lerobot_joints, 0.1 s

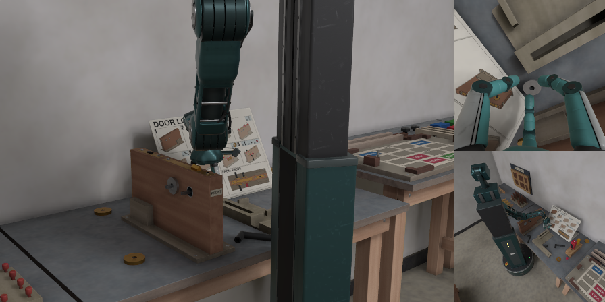R joints 93 30 63 -23 -59 -143, 13 -523 63, 0 0 -100, 57 82 0, 37, tips 0 -29 153, 23 13 153, -22 13 152. Torso joints 698. Base. Camera 324 1139 592, -21 -95 -23, -98 22 0
{"j1.pos": 93.3, "j2.pos": 30.3, "j3.pos": 62.5, "j4.pos": -23.1, "j5.pos": -59.4, "j6.pos": -142.5, "grip.pos": 25, "thumb_x.pos": 0.0, "thumb_y.pos": -29.0, "thumb_z.pos": 152.6, "index_x.pos": 22.6, "index_y.pos": 13.1, "index_z.pos": 152.6, "middle_x.pos": -22.4, "middle_y.pos": 12.9, "middle_z.pos": 152.3, "t1.pos": 698.4, "forward.pos": 0.0, "left.pos": 0.0, "turn_left.pos": 0.0}

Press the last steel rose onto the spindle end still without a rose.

{"j1.pos": 92.3, "j2.pos": 29.9, "j3.pos": 64.9, "j4.pos": -23.2, "j5.pos": -61.8, "j6.pos": -142.4, "grip.pos": 38, "thumb_x.pos": 0.0, "thumb_y.pos": -36.0, "thumb_z.pos": 152.3, "index_x.pos": 31.1, "index_y.pos": 17.7, "index_z.pos": 152.3, "middle_x.pos": -30.2, "middle_y.pos": 17.8, "middle_z.pos": 152.0, "t1.pos": 698.4, "forward.pos": 0.0, "left.pos": 0.0, "turn_left.pos": 0.0}
